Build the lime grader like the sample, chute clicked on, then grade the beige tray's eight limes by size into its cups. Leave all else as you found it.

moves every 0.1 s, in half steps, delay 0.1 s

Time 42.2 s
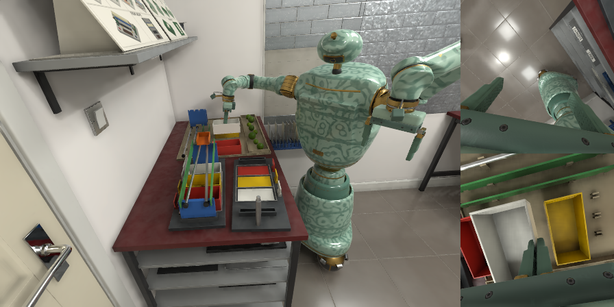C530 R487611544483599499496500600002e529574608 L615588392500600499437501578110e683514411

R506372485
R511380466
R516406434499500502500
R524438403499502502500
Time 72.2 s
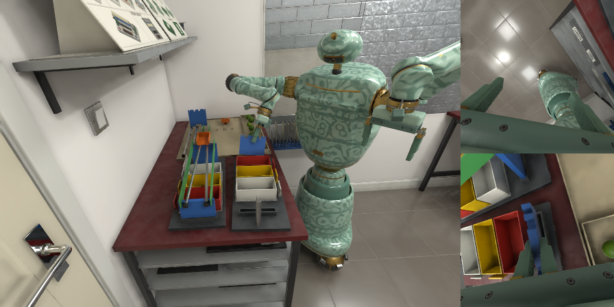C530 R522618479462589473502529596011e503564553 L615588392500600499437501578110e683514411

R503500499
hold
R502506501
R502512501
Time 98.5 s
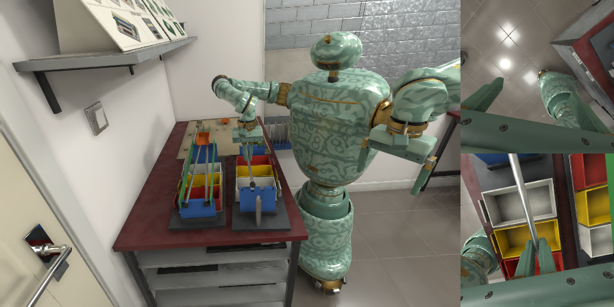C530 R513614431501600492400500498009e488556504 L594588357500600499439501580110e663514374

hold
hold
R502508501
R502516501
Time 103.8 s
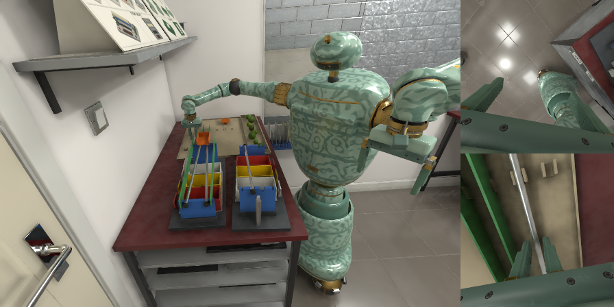C530 R438643543500600500400500496020e505573567 L595588357500600499439501580110e663514374

R502506501
hold
R502498501500500500480
R500498500
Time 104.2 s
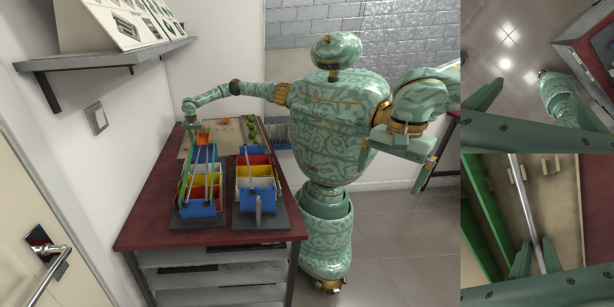C530 R438644544500600500400500496009e505573567 L595588357500600499439501580110e663514374

hold
hold
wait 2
R500472500
R500440500
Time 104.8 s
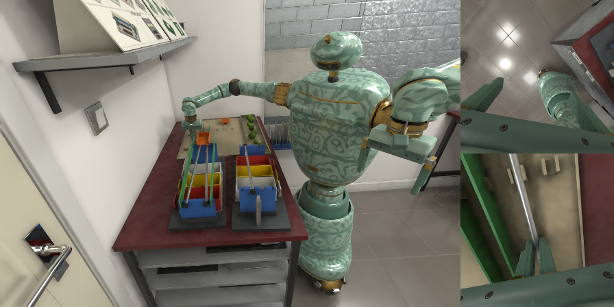C530 R438642544500600500400500496009e505573567 L594588357500600499439501580110e663514374

R502406501
R503382499
R503372499e498472496 Le500500500
R504372498
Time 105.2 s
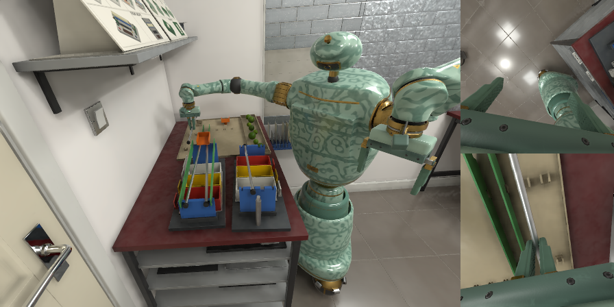C530 R439618544500600500400500496009e507569568 L595588357500600499439501580110e663514374

R512374486
R525382471
R544406445
R562436419498502499500
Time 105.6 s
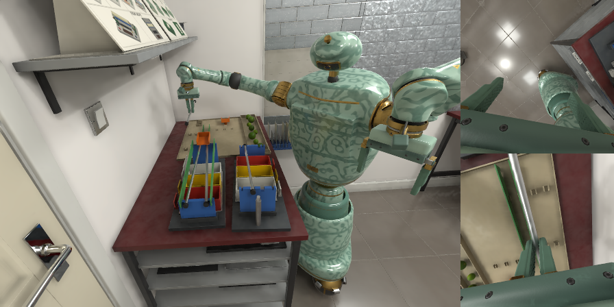C530 R444594537500600500400500497009e506563567 L595588357500600499439501580110e663514374

R574472405497504498500
R579498401
R580512399497502498500
R581516398496504499500
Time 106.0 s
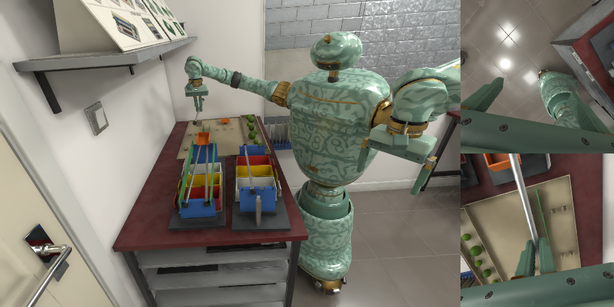C530 R460591515500600499400500499009e506563566 L595588357500600499439501580110e663514374

R581516398
R579516397497502498500e482482473
R579516397497502498500e476478464
R581516398496504499500e472476452
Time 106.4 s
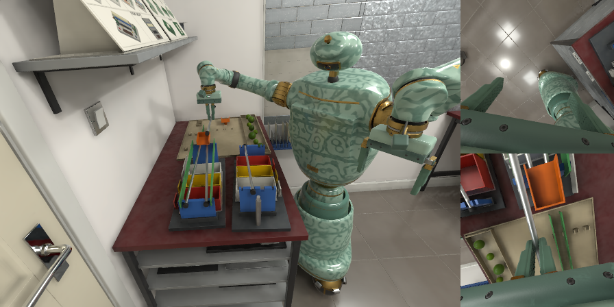C530 R477595493499600497400500502009e501560560 L595588357500600499439501580110e663514374

R581518398
R582516396496502499500
R582516396497502498500
R581516398497502498500
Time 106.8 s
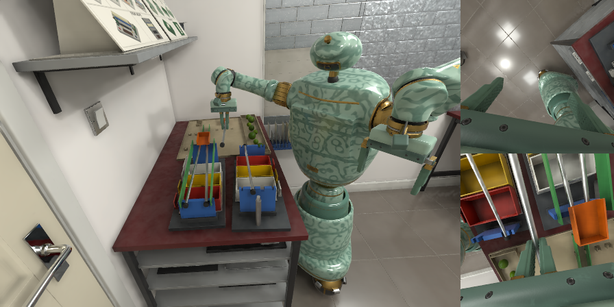C530 R497599468499600496400499504009e494555545 L595588357500600499439501580110e663514374

R581518398496504499500
R581518398496504499500
R581516398495502497500
R580518399495502497500
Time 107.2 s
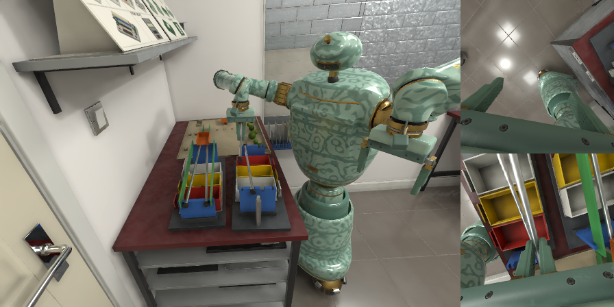C530 R512602448499600494400499507009e488553520 L595588357500600499439501580110e663514374

R575528406
R565536418497502501500
R539544449
R519546479
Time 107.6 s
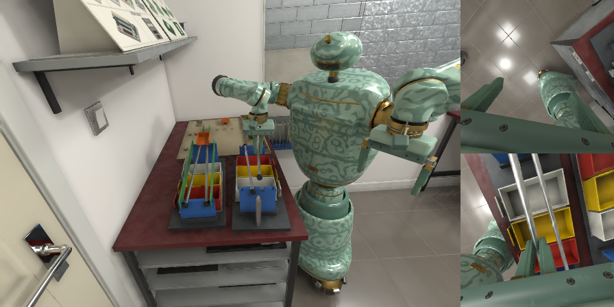C530 R525610432499600493400499508009e489556499 L595588357500600499439501580110e663514374

R506530494
R503510499498500499500
hold
hold
